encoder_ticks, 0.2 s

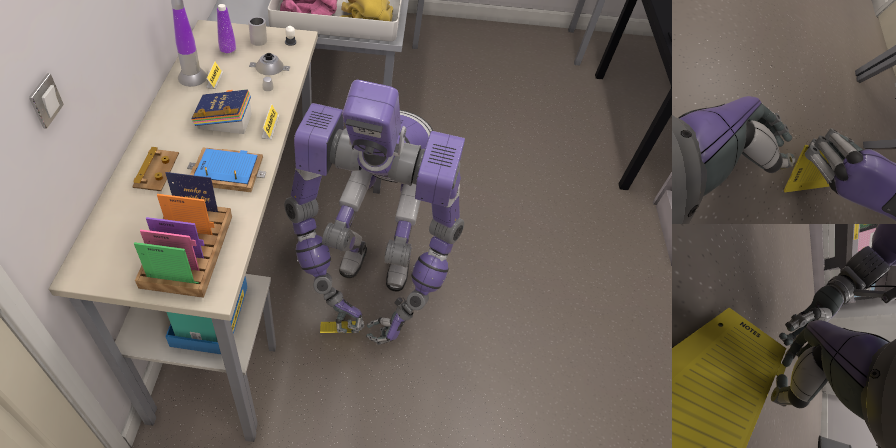R joints 47 15 -53 56 -55 18 -4, 385 8 90, 64 20 -74, -31 95 -1, 8, tips 18 27 107, 19 56 107, 6 43 68, -10 41 61. L joints 31 12 -19 57 102 -21 -15, 345 73 86, 3 -87 -50, -77 -34 55, 20, tips 15 -29 124, 23 -64 126, 6 -64 125, -10 -40 66. Torso joints 14. Base. Camera 1440 267 2012, -61 -19 -77, -31 95 2
2579,2221,1443,2691,1421,2250,2007,8,18,27,107,19,56,107,6,43,68,-10,41,61,2402,2179,1836,2695,3205,1813,1873,20,15,-29,124,23,-64,126,6,-64,125,-10,-40,66,14,0,0,2048

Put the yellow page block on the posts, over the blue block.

2572,2212,1461,2686,1423,2257,1982,5,18,28,105,19,53,106,6,43,68,-10,41,61,2409,2164,1853,2669,3219,1799,1838,20,15,-29,124,23,-64,126,6,-64,125,-10,-40,66,14,0,0,2048
